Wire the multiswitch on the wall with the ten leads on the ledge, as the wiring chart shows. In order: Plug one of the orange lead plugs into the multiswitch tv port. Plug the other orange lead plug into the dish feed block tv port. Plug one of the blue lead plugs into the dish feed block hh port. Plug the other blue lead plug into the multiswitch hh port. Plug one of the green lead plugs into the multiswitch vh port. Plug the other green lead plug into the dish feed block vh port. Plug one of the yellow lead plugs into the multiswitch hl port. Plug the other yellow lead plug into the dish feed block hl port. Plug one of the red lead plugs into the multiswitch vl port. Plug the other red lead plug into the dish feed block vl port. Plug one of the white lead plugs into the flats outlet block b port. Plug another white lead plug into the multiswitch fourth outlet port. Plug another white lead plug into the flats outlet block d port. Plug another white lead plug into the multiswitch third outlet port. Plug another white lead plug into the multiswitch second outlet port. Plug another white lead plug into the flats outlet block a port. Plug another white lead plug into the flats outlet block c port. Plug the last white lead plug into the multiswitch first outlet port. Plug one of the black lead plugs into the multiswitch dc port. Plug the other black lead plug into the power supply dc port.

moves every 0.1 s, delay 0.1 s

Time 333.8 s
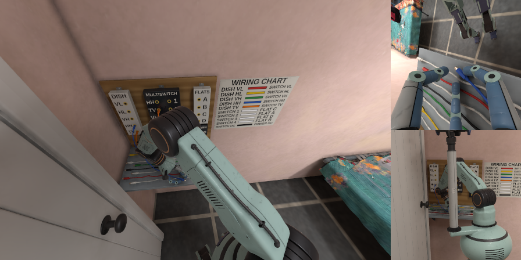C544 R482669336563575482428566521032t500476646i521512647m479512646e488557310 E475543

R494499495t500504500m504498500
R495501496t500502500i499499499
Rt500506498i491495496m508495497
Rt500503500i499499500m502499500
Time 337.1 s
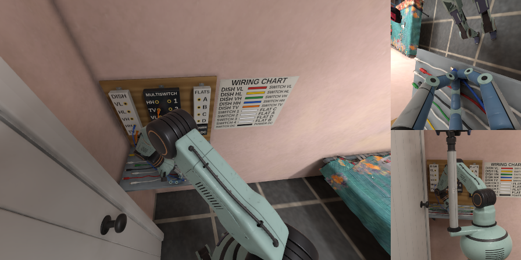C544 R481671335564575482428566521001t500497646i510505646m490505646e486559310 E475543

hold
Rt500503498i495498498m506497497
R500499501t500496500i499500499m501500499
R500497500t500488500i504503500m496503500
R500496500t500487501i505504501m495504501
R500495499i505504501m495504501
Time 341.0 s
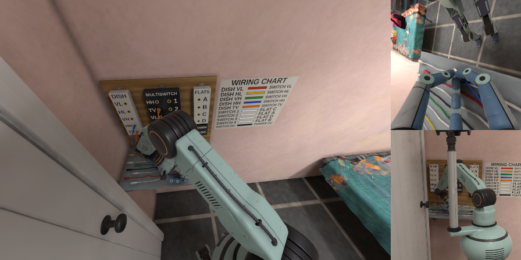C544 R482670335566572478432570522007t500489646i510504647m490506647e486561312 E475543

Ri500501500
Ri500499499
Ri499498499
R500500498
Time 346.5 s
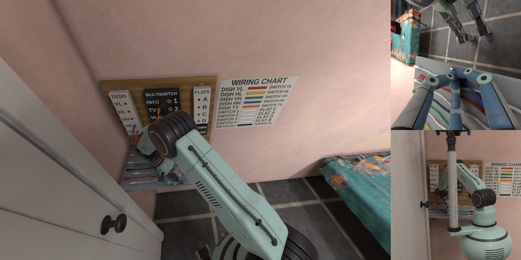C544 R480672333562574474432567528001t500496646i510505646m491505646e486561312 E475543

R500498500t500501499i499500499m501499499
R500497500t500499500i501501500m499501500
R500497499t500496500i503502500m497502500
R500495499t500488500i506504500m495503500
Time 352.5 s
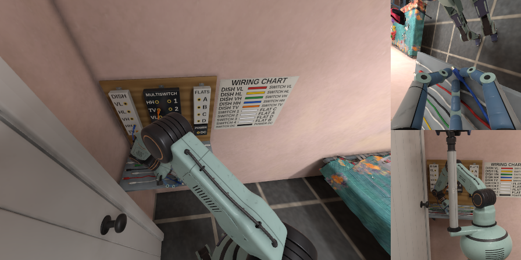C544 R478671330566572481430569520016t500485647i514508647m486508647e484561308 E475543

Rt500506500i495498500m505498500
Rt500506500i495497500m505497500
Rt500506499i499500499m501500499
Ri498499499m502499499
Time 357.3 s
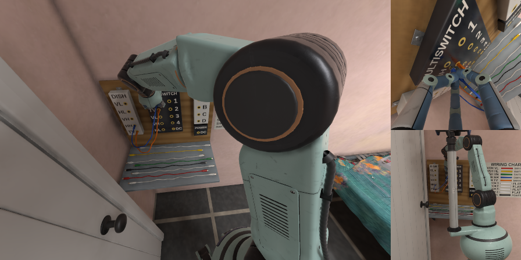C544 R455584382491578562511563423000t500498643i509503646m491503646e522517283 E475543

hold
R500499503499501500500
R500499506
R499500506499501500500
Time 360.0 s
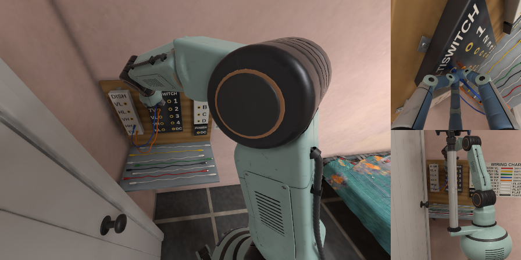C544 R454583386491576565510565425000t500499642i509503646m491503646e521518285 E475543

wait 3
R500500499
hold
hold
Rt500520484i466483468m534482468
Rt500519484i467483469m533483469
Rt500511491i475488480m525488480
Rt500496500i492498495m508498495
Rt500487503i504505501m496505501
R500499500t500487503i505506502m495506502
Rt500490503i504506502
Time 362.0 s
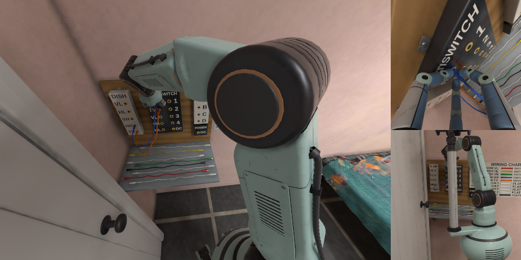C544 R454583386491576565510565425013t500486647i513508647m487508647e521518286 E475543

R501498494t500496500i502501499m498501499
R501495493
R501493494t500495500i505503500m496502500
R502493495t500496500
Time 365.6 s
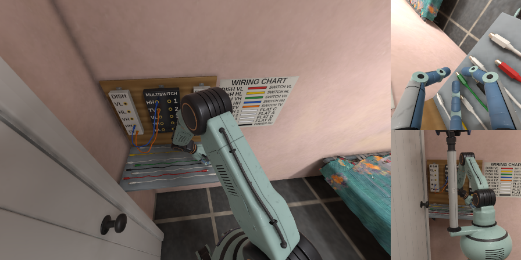C544 R523667366568572513429569487026t500479647i518511647m482510647e507548319 E475543

R493508506500500499500
R496508504
R499507501t500505500i496498500m505497500
R500504500
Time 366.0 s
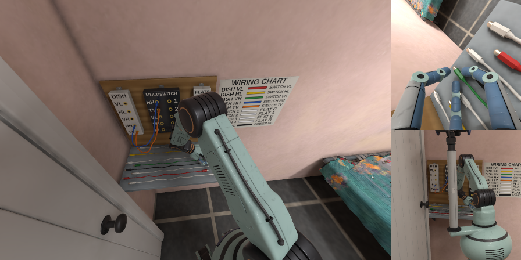C544 R521670368569571513430570487024t500480647i518510646m483509647e505552321 E475543

R500503500t500505500i496498500m505498500
R500502500t500505500i496498500m505498500
Rt500505500i496498500m505498500
Rt500505500i496498500m505498500
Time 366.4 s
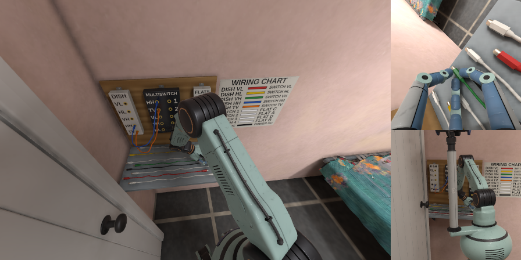C544 R521671368569571513430570487011t500487647i513507647m489506647e505553321 E475543

Rt500505500i498499500m503498500
Rt500505500i500501500m500500499
Rt500505500
Rt500503498i495498497m505497497
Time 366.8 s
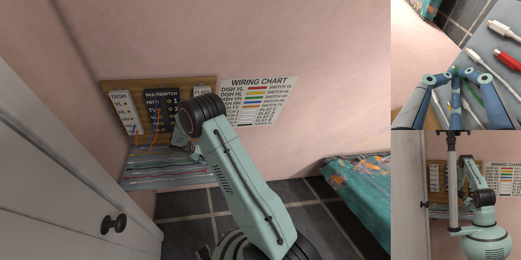C544 R521671368569571513430570487006t500493647i513507647m490505647e505553321 E475543

Rt500511493i483490490m518490490
Rt500520485i471483478m530483477
Rt500523484i469483475m532482473
Rt500522484i469485474m533483472
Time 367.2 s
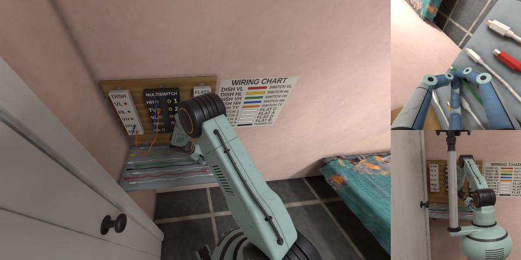C544 R521671368569571513430570487000t500496644i510502645m492502646e505553321 E475543

Rt500525481i465483469m536482466
hold
hold
R500497500
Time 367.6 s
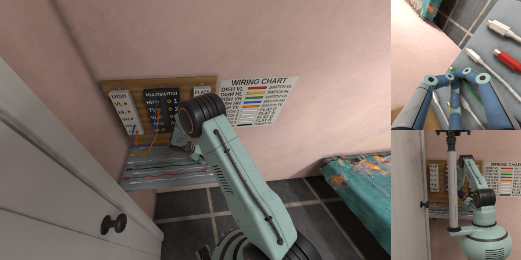C544 R521671368569571513430570487000t500497644i510502645m492502646e505553321 E475543

R500491500
R499480501500499501500
R498470502501498502500
R496460503502496503500
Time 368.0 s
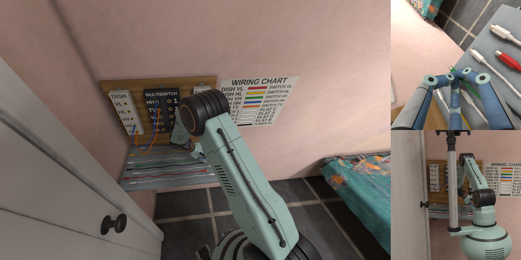C544 R521663369567572515429569487000t500497644i510502646m492502646e507546317 E475543

R494452505503494503500
R493448505504492504500
R492446505504492504500
R492446505505492504500
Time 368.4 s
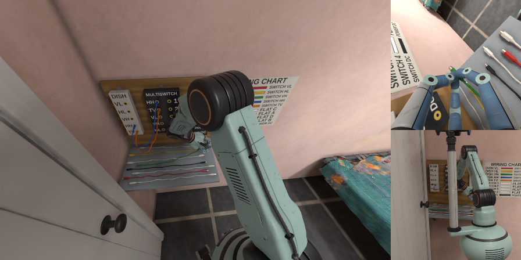C544 R518641371560575526426565482000t500497644i510502646m492502646e515531305 E475543

R492446505505491505500
R492446505505490506500
R491447505505490506500
R490453505505488506500
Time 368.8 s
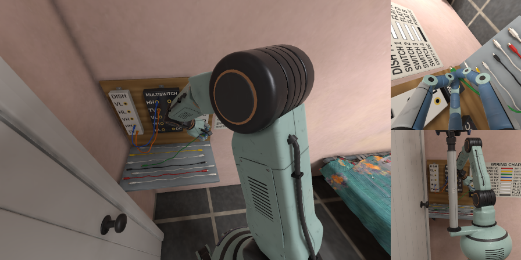C544 R513617374549577540424560476000t500497644i510502646m492502646e524519290 E475543

R487460505505486507500
R485473505504484508500
R484486505503484508500
R482495506503483508500
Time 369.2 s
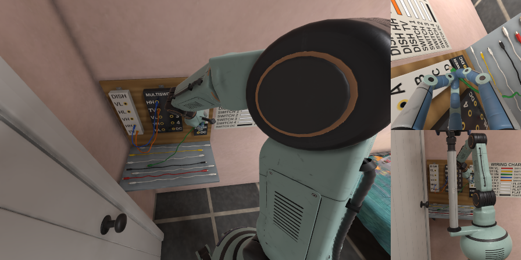C544 R506605377529579554424553462000t500497644i510502646m492503646e532513280 E475543

R481502505503483508500
R480506504502483508500
R480508504502483508500
R480510504502482509500
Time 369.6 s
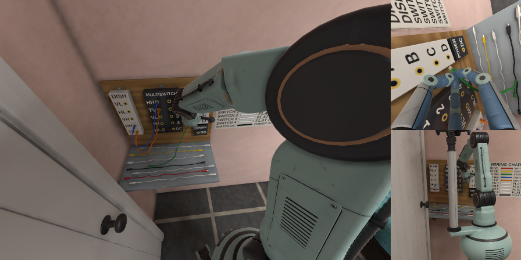C544 R497607379505579562431547445000t500497644i510502646m492503646e535512277 E475543

R480511503503482509500
R479512503503483509500m536481466
R478512503503483509500
R477513502504483508500
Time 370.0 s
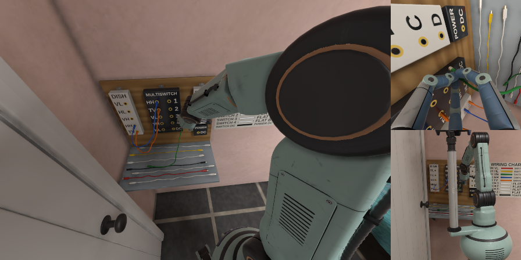C544 R487611381478575563441541430000t500497644i510502646m492503646e535513279 E475543

R476514502505483508500
R473515500504483509500
R471513499505484509500
R466512497506483509500
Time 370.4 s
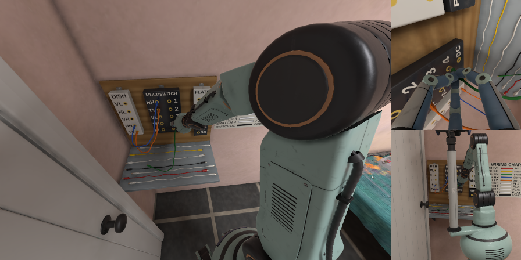C544 R475617381454566560455541420000t500497644i510502646m492503646e532516286 E475543

R463510497506484508500
R465508499505486507500
R470505502504489506500
R481503504502494504500
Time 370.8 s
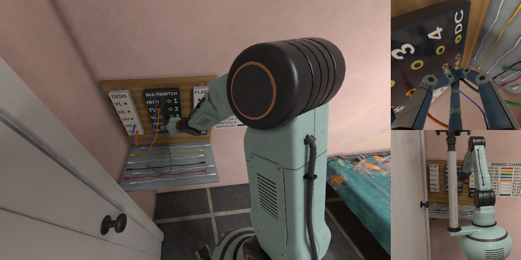C544 R459620380436556553468543416000t500497644i510502646m492503646e527520295 E475543

R492501505501498502500
R498501503
hold
hold
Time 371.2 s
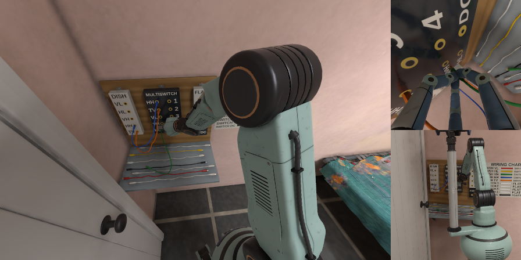C544 R457620382434554552469543416000t500497644i510502646m492503646e526522297 E475543

hold
hold
R500499502499502500500
R500498504499504500500
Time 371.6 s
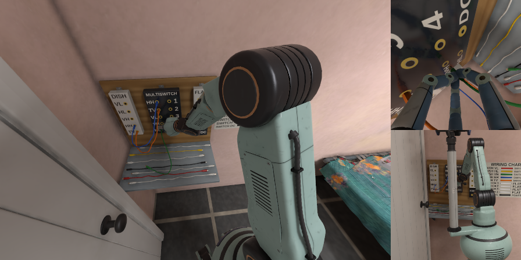C544 R457620382435555553468543416000t500497644i510502646m492503646e526522296 E475543

R499498505498505500500
R499499505498504499500
R499499505
R500500505500501500500
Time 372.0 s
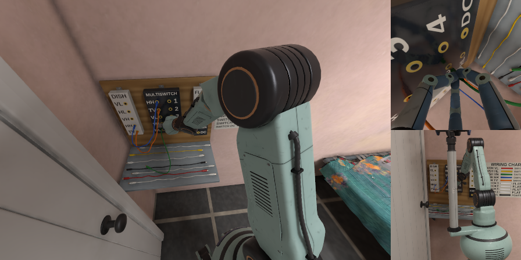C544 R457619384438556555463541417000t500497644i510502646m492503646e525522296 E475543

R500500505
R499500504t500523482
hold
hold
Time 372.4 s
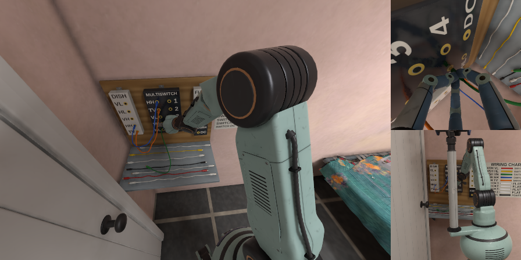C544 R457619386438556555463541417000t500498643i510503646m492503646e525522297 E475543

hold
R499500506501501500500
R499500509502502500500
R498500511503503500500
R498500512503503501500
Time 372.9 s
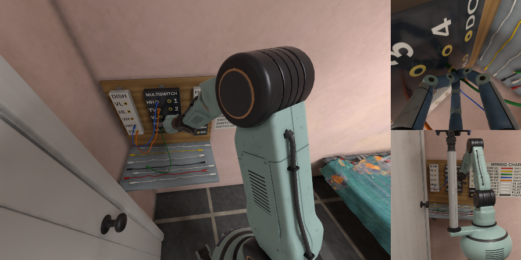C544 R457619388440555558461543418000t500499643i510503646m492505646e524523298 E475543

hold
hold
hold
R500499502
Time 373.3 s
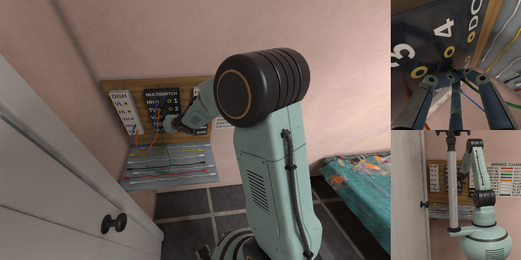C544 R457619388440554559460544419000t500499643i510504646m492505646e524523299 E475543

R501499497
R501500497
hold
Ri465483468
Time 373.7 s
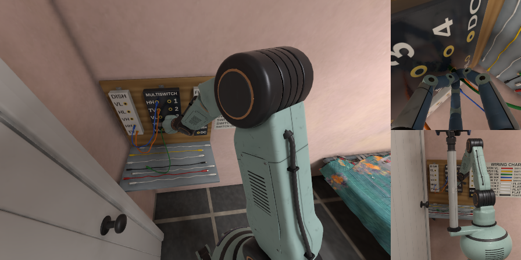C544 R457619387440554559460544420000t500498643i510502646m492504646e524522297 E475543

hold
R500500500
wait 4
Rt500517488i470486475m531483474
Rt500503497i484494490m515492490
Rt500490502i499503499m499502499
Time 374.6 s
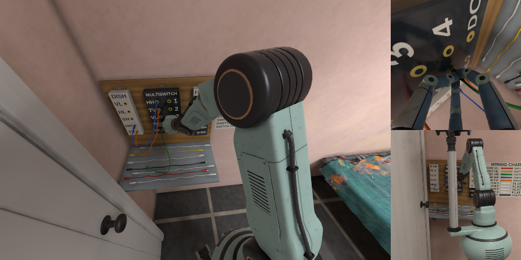C544 R457619387440554559460544420000t500497643i510502646m492503646e524522297 E475543

Rt500488503i503505501m495505501
Ri503506501
Ri503506502
hold
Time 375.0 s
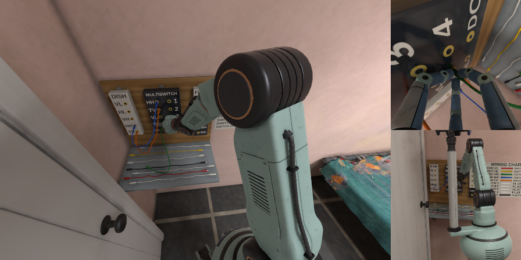C544 R457619387440554559460544420012t500486646i513507647m488508647e524522297 E475543

Rm499500500
Ri499501500m500499500
R500500500t500501501m501499500
Rt500499501i500501500m499500500
R501499498i500501499
R501499495t500496500i501502499m498501500
R503498494i502501499m498501499
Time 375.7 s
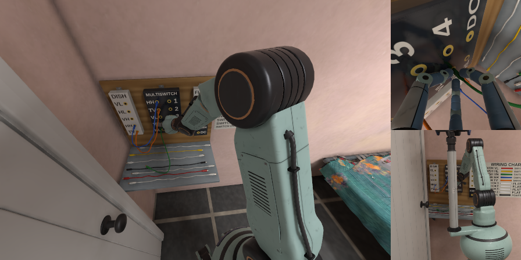C544 R457619386440554560460544420015t500485647i513509647m486508647e525522296 E475543

R505496494m498501500
R506495495t500496500i504501500m496502500
R507495496499501500500
R511496494497504502500
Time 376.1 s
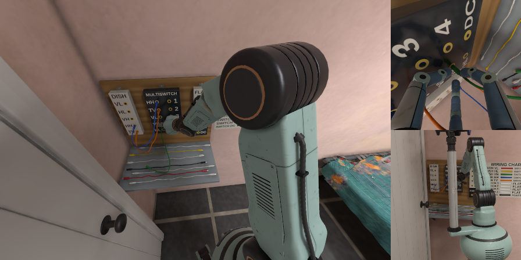C544 R460617384440554560459544420023t500480647i517510646m483509647e526520294 E475543

R516496490495506504500m499501500
R520498488493510505500
R522500487491513507500
R520502486490514508500
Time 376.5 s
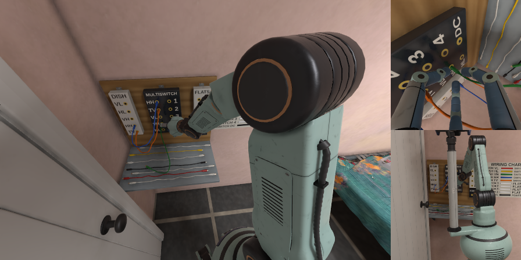C544 R468616379445555562444531423025t500479647i518511646m482510647e530517288 E475543

R518502486490514508500
R515502486490514508500
R512503485489513508500
R510503485489513508500
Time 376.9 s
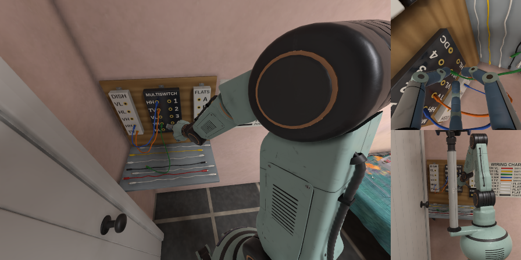C544 R475617372451558564427512433025t500479647i518511646m482510647e533514282 E475543

R508503486490514507500
R506503486489514508500
R505503485489513508500
R504503485489513508500
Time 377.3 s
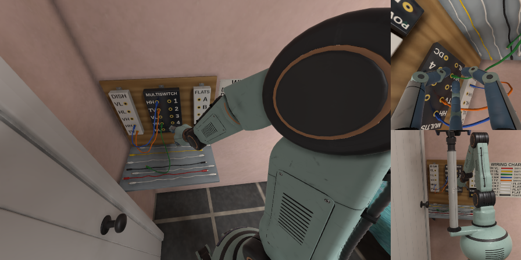C544 R478619366457563564414492450025t500479647i518511646m482510647e535512277 E475543

R503503486489513508500
R501504486489513508500
R500504486489513509500
R500504486489513509500
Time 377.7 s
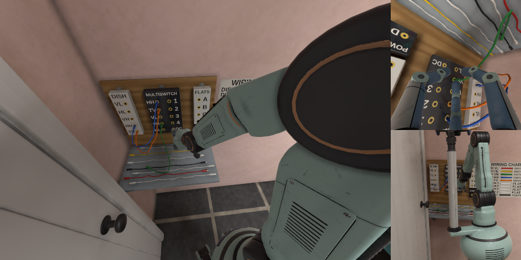C544 R479620360461568562408474470025t500479647i518511646m482510647e536511274 E475543

R500504485489513508500
R499504485489513508500
R498504486489512509500
R498505487489512509500
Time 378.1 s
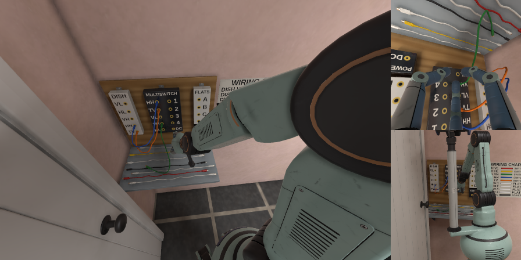C544 R479622353463573558409459494025t500479647i518511646m482510647e537511272 E475543

R497505487488512509500
R496505487488512508500
R496505487489513508500
R495506488489513509500
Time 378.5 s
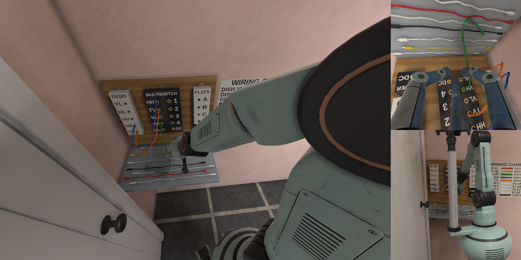C544 R477625347464578552417448519025t500479647i518511646m482510647e537510271 E475543

R495506488488512508500
R494507488488512508500
R493507489488513508500
R493507489488513508500
